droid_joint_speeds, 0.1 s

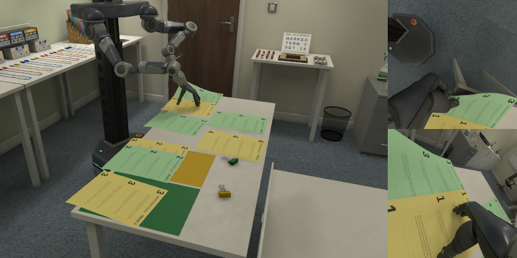R joints -9 52 -27 45 35 -67 -36, 610 39 782, 0 -15 -99, 49 86 -13, 96, tips 15 -12 123, 21 106 124, 4 106 125, -12 107 122, -28 104 102. L joints 63 78 -128 126 25 -62 -95, 406 216 819, 91 -3 -42, 42 -2 91, 0, tips 16 -38 126, 18 -51 126, 6 -44 65, -10 -40 58, -21 -40 53. Torso joints 542. Base. Camera 1792 -1234 1490, -59 67 -45, 74 67 3

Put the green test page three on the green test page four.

[0.00, 0.00, 0.00, 0.00, 0.00, 0.00, 0.00, 0.00, 0.000, 0.000, 0.000, 0.000, 0.000, 0.000, 0.000, 0.000, 0.000, 0.000, 0.000, 0.000, 0.000, 0.000, 0.000, 0.26, 0.62, 0.40, 0.38, 0.47, 0.12, -0.18, 1.00, 0.000, 0.000, 0.000, 0.000, 0.000, 0.000, 0.000, -0.010, 0.001, 0.000, 0.000, 0.000, 0.000, 0.000, 0.000, 0.000, 0.000, 0.000, 0.00]
